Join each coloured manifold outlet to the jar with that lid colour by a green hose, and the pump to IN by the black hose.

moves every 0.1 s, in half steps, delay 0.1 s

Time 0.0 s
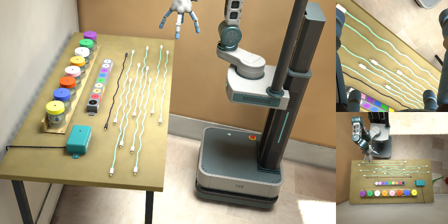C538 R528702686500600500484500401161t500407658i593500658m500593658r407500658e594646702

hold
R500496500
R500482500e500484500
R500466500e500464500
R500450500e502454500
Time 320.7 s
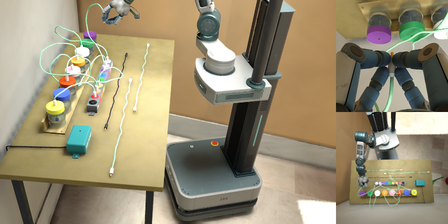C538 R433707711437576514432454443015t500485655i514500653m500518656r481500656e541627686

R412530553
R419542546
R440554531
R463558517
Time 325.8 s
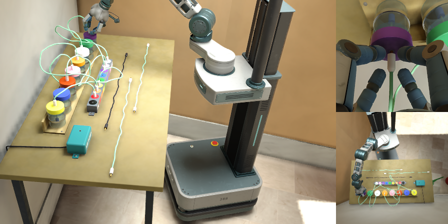C538 R411727724451586510425464444032t500475658i524500657m500526658r474500658e507647695

Rt500505500i495500500m500495500r505500500
R500504498500502498500t500512500i488500500m500488500r513500500
R500506498t500508500i493500500m500493500r507500500
R500508498t500507497i489500495m500488495r512500495
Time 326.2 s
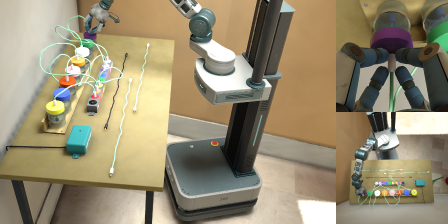C538 R411728724451587511425465444017t500483658i518500658m500519658r481500658e507648695

R502512500t500513491i478500485m500475484r525500484
R502514500t500521485i467500474m500463472r538500472
R504518498t500518487i472500477m500463471r538500471
R506522498t500520487i470500476m500461469r541500468
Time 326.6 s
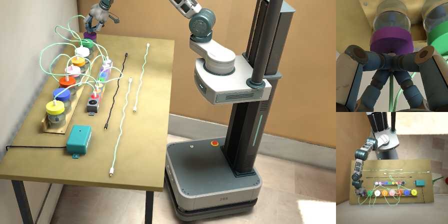C538 R410728724450586511425464444006t500490653i507500652m500515656r484500657e507648695

R506526498
R506532498500500496500t500519487
R506538498
R504536500
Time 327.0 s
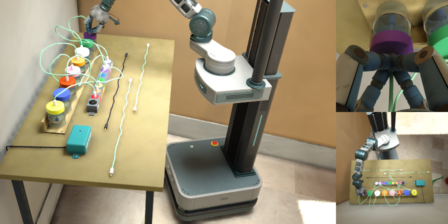C538 R411729724450586512425464444005t500490653i507500652m500515656r484500656e507648695

R504542500
R504544500
hold
hold
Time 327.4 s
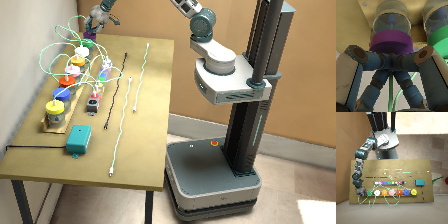C538 R411729724448585512426463444005t500490653i507500652m500515656r484500656e507648695

R504522500
R504504500
R502496500
R502492500
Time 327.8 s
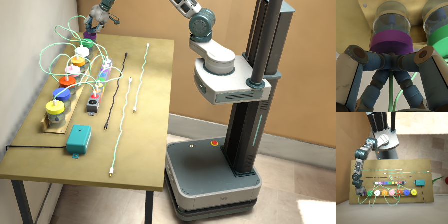C538 R411729724450586512425464444005t500490653i507500652m500515656r484500656e507647694

R502494498
R502500498
Rr540500469
hold
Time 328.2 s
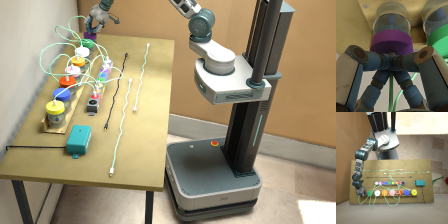C538 R411729724451587511425465444005t500490653i507500652m500514656r484500656e507648694

R504500500
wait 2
R500500498t500517489i474500480m500465474r536500473
R500498498t500505497i490500493m500481488r521500487
R512484497t500490503i510500503m500502499r500500498
R532468493502498500500t500486505i517500506m500510502r492500501
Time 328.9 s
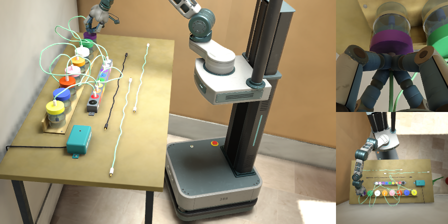C538 R411729723451587511425465445007t500489653i508500652m500515656r483500657e506648694

R563450485510490499500t500488504m500512502r490500501
R588440475518482501500i510500503
R607452463530472500500m500503501r497500501
R617470457540464497500
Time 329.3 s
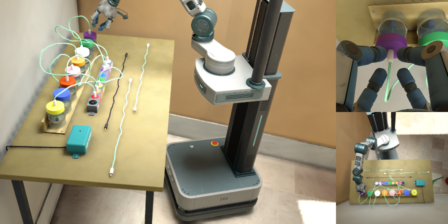C538 R424719720450585515430470435030t500476658i524500657m500525657r475500657e518638691

R614484447547460490500r501500500
R604494442549460484500e585468461
R589502433550460478500
R581506431550462474500
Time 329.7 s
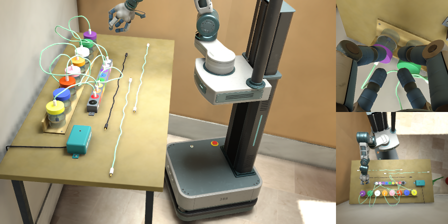C538 R447715708449581528451500413030t500476658i525500657m500525658r475500658e539627683

R568508426550464470500
R558510423547464466500
R550512422547466462500
R544512418545470458500
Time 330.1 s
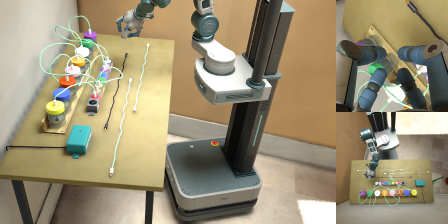C538 R461717694457579543479538410030t500476658i525500657m500525658r475500657e545625675

R535514415543472455500
R529516413540474453500
R521518410538476449500
R515518407538478447500
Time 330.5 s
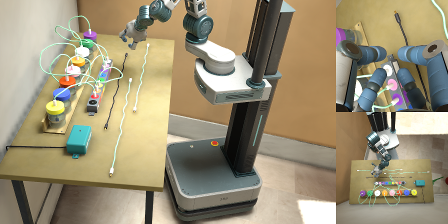C538 R468720677471576559513564424030t500476658i525500657m500525658r475500657e535626661

R508524403534480445500
R504530401532482443500
R498542402528484444500e419570360
R493554406526486446500
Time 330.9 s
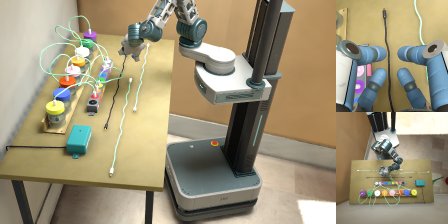C538 R470725658491568573549567444030t500476658i525500657m500525658r475500657e518633635

R493560432519490458500
R495556462512494473500
R499534488
hold
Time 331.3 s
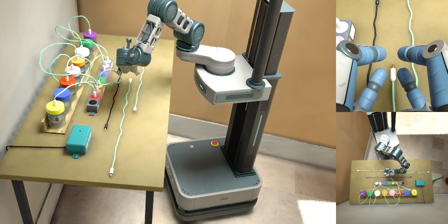C538 R469736646504559580569557455030t500476658i525500657m500525658r475500657e505648612

R500500500498500500500
R500500500
hold
R500514500
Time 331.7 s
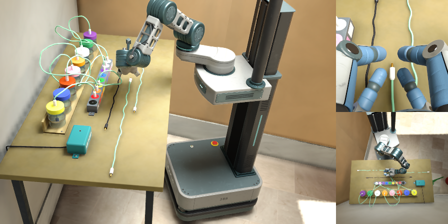C538 R469736646504560580569556455030t500476658i525500657m500525658r475500657e504649611

R500536500
R500560504
R501572510
R503568512
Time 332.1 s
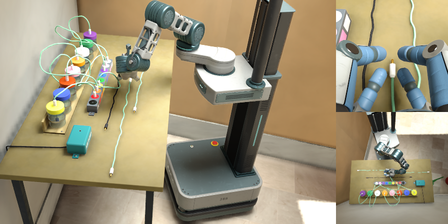C538 R469745646504560580569557455030t500476658i525500657m500525658r475500657e502653610

R501554512498498500500e492532505
R500536506
R500520506
R500510500
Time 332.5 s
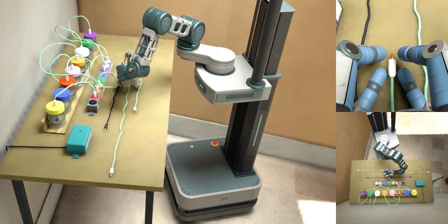C538 R469755648503560580569557455029t500476658i525500657m500524657r476500657e500660610

hold
R498506500m500503501r497500501
Rm500504501r496500502
Rm500505502r495500502
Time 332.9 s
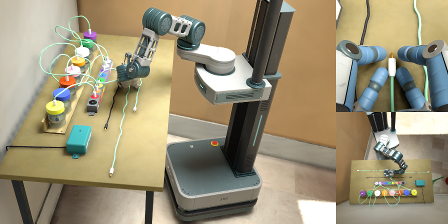C538 R469756648503560580569557455027t500476658i525500657m500521656r479500656e499661610

Rm500506502
Rm500507503r493500503
Rt500503500i498500500m500504503r496500503
Rt500509500i491500500m500496502r504500502
R498508502t500503498i495500498m500498499r502500499
R498510502t500503497i493500496m500495497r505500497
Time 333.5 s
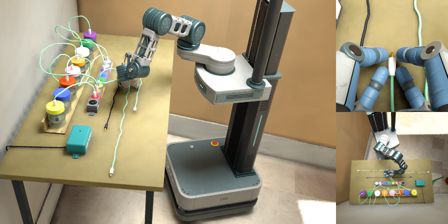C538 R469756648503560580569556455019t500481658i520500658m500519657r481500657e499661610

Rt500501497i495500496m500495496r504500496
R500502502i497500498r504500498
R500496502m500496498
R500486502
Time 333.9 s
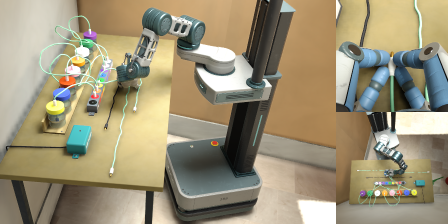C538 R469756648503560580569556455017t500483654i515500654m500518655r481500655e499661610

R498472500
R494452500
R488434499i499500500r505500498
R488446499
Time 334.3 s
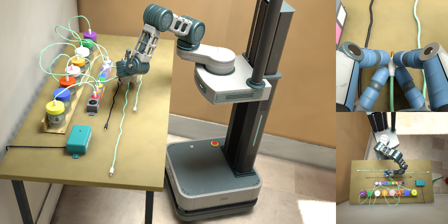C538 R468749648503560580569556455017t500483654i515500654m500519655r481500656e500657611

R494474498t500501500m500495498
hold
hold
Rr506500498
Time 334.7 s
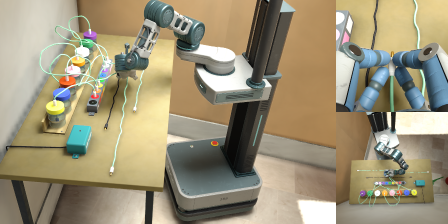C538 R467744648503560580569556455016t500484654i514500654m500519655r481500656e501653612

hold
Ri499500500
Rm500494498
hold
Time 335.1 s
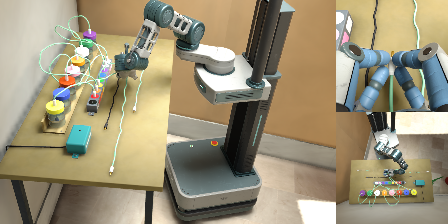C538 R467744648503560580569556455016t500484654i514500654m500519655r481500656e501653612

hold
Rt500501500r506500497
hold
hold
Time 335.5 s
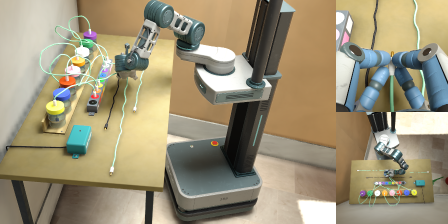C538 R467744648503560580569556455015t500484654i514500654m500518656r481500656e501653612

hold
Rr507500497
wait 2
R502484502
R502468506m500494497
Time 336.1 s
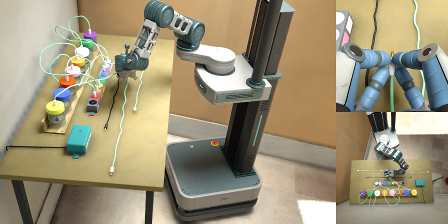C538 R467744648503560580569556455015t500485654i513500654m500518656r481500656e501653612

R495456508
R485454507498500504500
R476462506493504519500
R476472504487508533500e526472544
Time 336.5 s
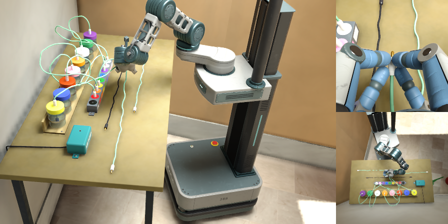C538 R465735649502561579568557454015t500485654i513500654m500518656r481500656e503648614

R478480504481512540500
R478486504477512542500
R480490502477514540500
R482492501477514540500
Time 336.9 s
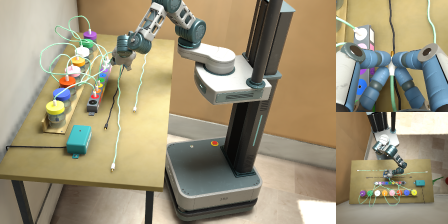C538 R460731650489570571546567441015t500485654i513500654m500518656r481500656e508642624

R482492501475514538500
R482494501473516538500
R482494501473516536500
R484496499473518534500
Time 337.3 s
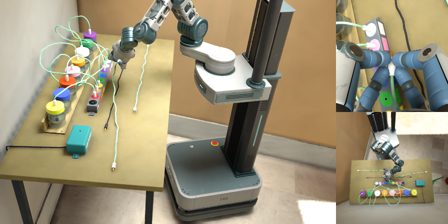C538 R456730650476577560519564426015t500485654i513500654m500518656r481500656e515637634

R484496499471518534500
R484496499468518533500
R482496499468518531500
R482498499468520531500
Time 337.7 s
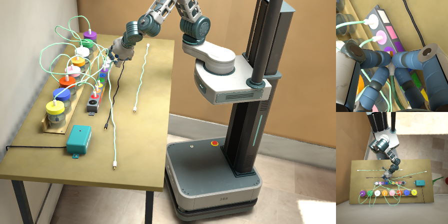C538 R452730649464580547495549413015t500485654i513500654m500518656r481500656e520634643

R482498499466520529500
R484500499466520527500i499500500
R484500497464520527500m500498500r501500500
R482504495464520525500t500498503i503500504m500504504r497500504
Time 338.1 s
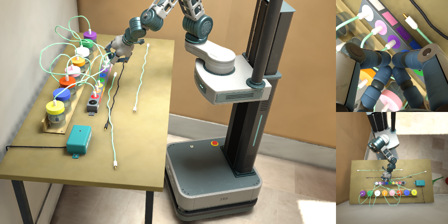C538 R448729649453581534474524407010t500485654i513500654m500513653r487500653e525631650

R482504497464520523500i502500504m500504504
R482504497462520521500t500500502i501500503m500502503r499500503
R482506495461520519500t500503501i498500501m500498501r501500501
R481508493461520517500t500503499i496500498m500497499r504500499
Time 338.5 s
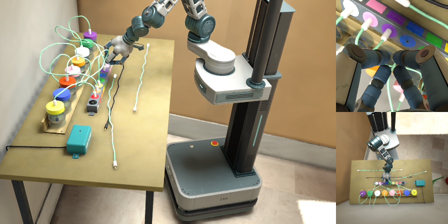C538 R444730647443580521458494409014t500483657i515500658m500516657r485500657e527631656

R481514493459522515500t500502500i499500500m500498500r501500500
R482520495459522515500t500502499i495500498m500496498r504500498
R486530499463518513500t500499501i501500501m500501501r499500501
R492538501469514508500t500502499i496500498m500497498r504500498
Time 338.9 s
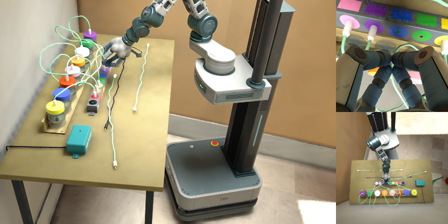C538 R440733646436577508447464423008t500486657i512500657m500513656r488500656e527632659

R496538500480508506500t500499501i501500501m500502501r499500501
R500534498t500500501i502500501m500500501
R502522498i502500501
hold
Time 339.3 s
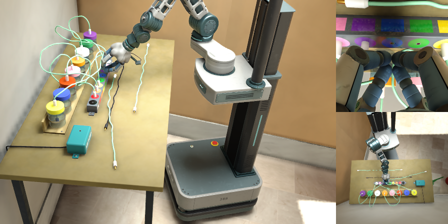C538 R439741646434575502445454431009t500486658i513500657m500514657r487500657e523635659

hold
Rt500500499
hold
R504498502t500495500i505500500m500506500r494500500
R524492504t500489500i511500500m500511500r489500500e531500510
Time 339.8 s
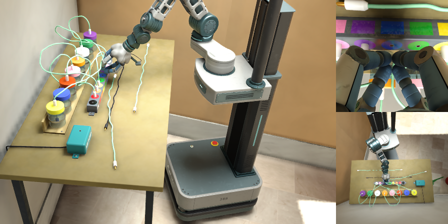C538 R440741646434575502445454430009t500486657i514500658m500513657r487500657e523635659

R545486507502500500500r490500500e547492514
R549482508508496497500
R539486507518490497500m500503500
R523492506535480491500
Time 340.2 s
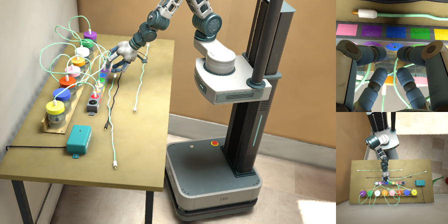C538 R448738647434575504446457428029t500475657i524500658m500524657r476500657e530634661

R514492505549472488500
R508494501557468483500
R506496502559468481500
R506496502557468479500
